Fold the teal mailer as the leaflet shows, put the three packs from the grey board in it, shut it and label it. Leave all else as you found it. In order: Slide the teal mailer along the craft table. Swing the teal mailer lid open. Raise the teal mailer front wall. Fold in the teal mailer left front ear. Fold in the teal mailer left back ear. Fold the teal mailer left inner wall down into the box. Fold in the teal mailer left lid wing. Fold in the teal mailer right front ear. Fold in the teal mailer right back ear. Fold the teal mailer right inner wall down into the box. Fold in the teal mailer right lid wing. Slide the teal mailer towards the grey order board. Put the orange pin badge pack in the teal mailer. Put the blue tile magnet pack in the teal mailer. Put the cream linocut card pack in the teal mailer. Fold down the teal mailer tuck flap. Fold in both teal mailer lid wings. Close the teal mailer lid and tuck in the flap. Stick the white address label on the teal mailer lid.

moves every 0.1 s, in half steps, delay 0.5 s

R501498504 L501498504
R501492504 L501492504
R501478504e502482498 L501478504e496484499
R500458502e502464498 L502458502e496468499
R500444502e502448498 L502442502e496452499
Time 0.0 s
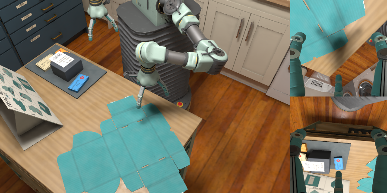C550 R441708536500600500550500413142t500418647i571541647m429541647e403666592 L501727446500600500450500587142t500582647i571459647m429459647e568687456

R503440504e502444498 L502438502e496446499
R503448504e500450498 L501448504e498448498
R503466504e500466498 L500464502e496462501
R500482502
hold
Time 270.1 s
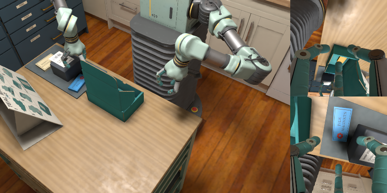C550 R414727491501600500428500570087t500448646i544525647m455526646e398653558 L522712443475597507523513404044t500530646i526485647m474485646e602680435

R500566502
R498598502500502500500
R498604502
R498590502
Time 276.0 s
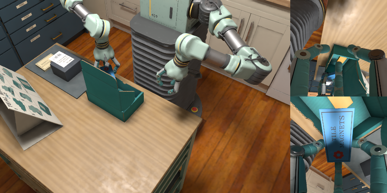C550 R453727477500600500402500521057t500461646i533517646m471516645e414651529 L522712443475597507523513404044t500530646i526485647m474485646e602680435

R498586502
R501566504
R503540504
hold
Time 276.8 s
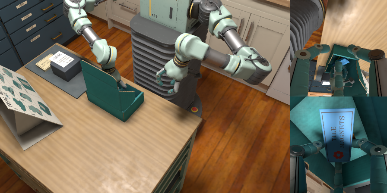C550 R458747462500600500401500511057t500461646i533518646m470516645e421665518 L522712443475597507523513404044t500530646i526485647m474485646e602680435

Rt500509498i492492497m502497499
Rt500499500i500499500m501500500
Rt500498500i502500500m499501500
Rt500497500i503501500m498502500
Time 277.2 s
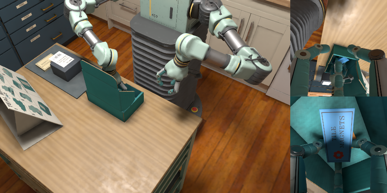C550 R458749462500600500401500511057t500462646i532518646m470516646e421666518 L522712443475597507523513404044t500530646i526485647m474485646e602680435

Rt500497500i504501500m497503500
Rt500494500i506503500m492505500
Ri505503500m493505500
Rt500497500i504503500
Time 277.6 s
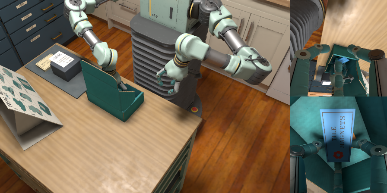C550 R458749462500600500401500511060t500459647i533519646m469516646e421666518 L522712443475597507523513404044t500530646i526485647m474485646e602680435

Rm497503501
hold
R499496504
R499482504
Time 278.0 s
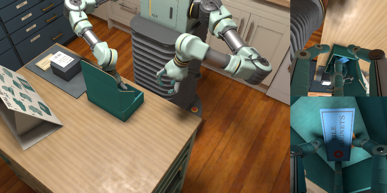C550 R458748462500600500401500511072t500454647i539521646m463520646e421666518 L522712443475597507523513404044t500530646i526485647m474485646e602680435

R501462504
R500436502
R500414502
R501396504
R500392512500504500500
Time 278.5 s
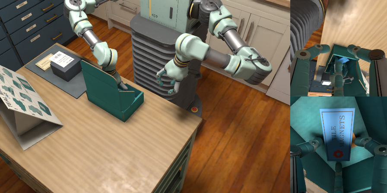C550 R458748462500600500401500511077t500453647i540523646m460523647e421665518 L522712443475597507523513404044t500530646i526485647m474485646e602680435

R492418547500532500500
R484452591500564500500
R475482629500592498500
R471494643500604498500
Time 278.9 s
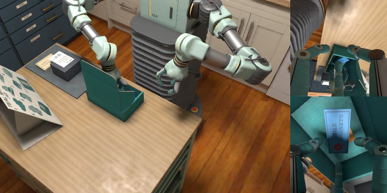C550 R458735462500600499401500511077t500453647i540523646m460523647e421658519 L522712443475597507523513404044t500530646i526485647m474485646e602680435

R467496644500608498500
R460498637502610500500
R439498617502610500500
R418498596502610500500
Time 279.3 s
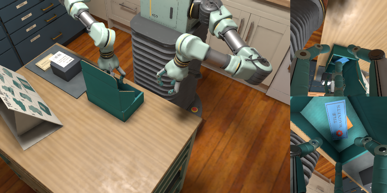C550 R457727473500600499407500536077t500453647i540523646m460523647e415651528 L522712443475597507523513404044t500530646i526485647m474485646e602680435

R391498575502610498500
R373498560502608500500
R362498551502608500500
R359498545500608500500
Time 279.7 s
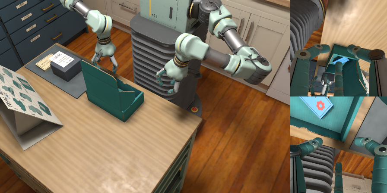C550 R450727494500600499442501582077t500453647i540523646m460523647e403653545 L522712443475597507523513404044t500530646i526485647m474485646e602680435

R359498543500608500500
R359500543500608500500
R359500543500608500500
R357498544500608502500
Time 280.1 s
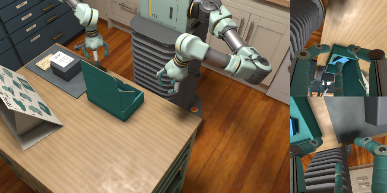C550 R432727505500600500498500600077t500453647i540523646m460523647e396656564 L522712443475597507523513404044t500530646i526485647m474485646e602680435

R357498544500608502500
R359498543502608502500e500508542
R359498545502608500500
R359498543500608500500
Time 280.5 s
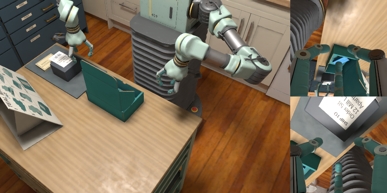C550 R410727511501600499555500584077t500453647i540523646m460523647e393660580 L522712443475597507523513404044t500530646i526485647m474485646e602680435

R359496543500608502500
R367498542500602502500
R403498531500576502500
R446498519
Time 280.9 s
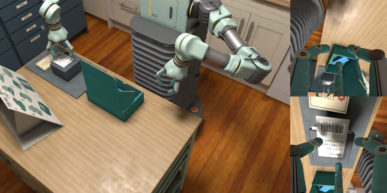C550 R387727518501600500592499539077t500453647i540523646m460523647e393662588 L522712443475597507524513404044t500530646i526485647m474485646e602680435

R481496507
hold
hold
hold
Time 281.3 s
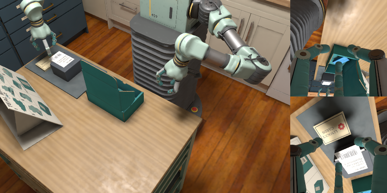C550 R366727524501600500599499484077t500453647i540523646m460523647e393664590 L522712443475597507524513404044t500530646i526485647m474485646e602680435

R502506502t500492500i507505500m492504500
R504516501t500483500i514509500m485508500
R504526501t500479500i518511500m481511500
R504528499i514508500
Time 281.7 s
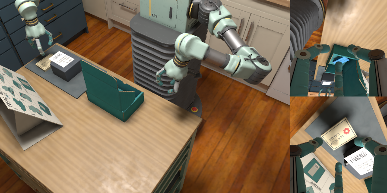C550 R363727525500600500597500477077t500453647i540523646m460523647e393664590 L522712443475597507523513404044t500530646i526485647m474485646e602680435

R504530499
R504528499
R504530499
R504528499
R504530499
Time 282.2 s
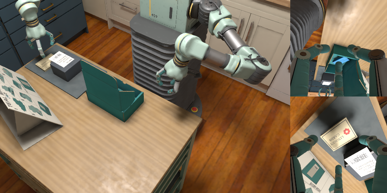C550 R363730525500600500597500477111t500436647i555532647m445532647e393665590 L522712443475597507523513404044t500530646i526485647m474485646e602680435

R504528499
R504528499
R504528501
R504528501
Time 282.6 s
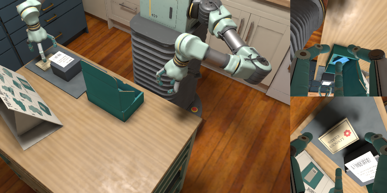C550 R364735525500600500597500477121t500431647i559534647m441534647e392668589 L522712443475597507524513404044t500530646i526485647m474485646e602680435

R504530501
R504534501
R502540500
R502544500
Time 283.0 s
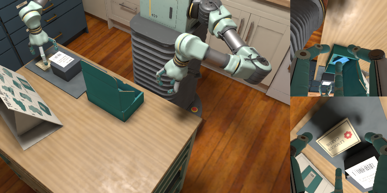C550 R364740524500600500597500477121t500431647i559534647m440534647e392670589 L522712443475597507523513404044t500530646i526485647m474485646e602680435

R502542500
R502530502
hold
hold
